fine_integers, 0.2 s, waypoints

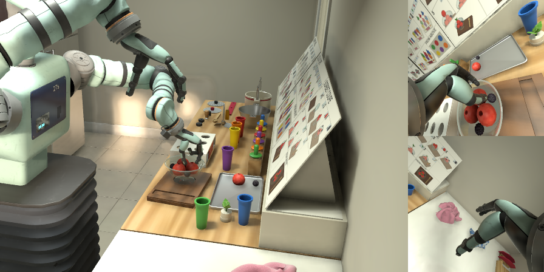R 480 -290 463, 0 0 -100, 100 0 0, 81, tips 13 -10 103, 18 89 104, 3 90 105. L 448 202 102, 0 0 -100, -89 -46 0, 14, tips 13 -21 105, 13 -58 105, 5 -36 62. Base. Camera 717 -1072 697, -17 92 -36, 98 19 3
47994,-29006,46289,-22207,-22211,-16,8060,1260,-1035,10329,1784,8899,10428,338,8963,10528,44850,20154,10192,26835,-16326,84,1369,1289,-2075,10485,1321,-5799,10548,482,-3610,6185,0,0,0

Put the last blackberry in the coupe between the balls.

48019,-29022,46270,-22205,-22210,-4,8060,1258,-1031,10331,1784,8896,10429,337,8960,10529,48512,21446,11105,27249,-15837,598,1358,1284,-2017,10485,1315,-5814,10551,472,-3616,6202,-1,-9,0
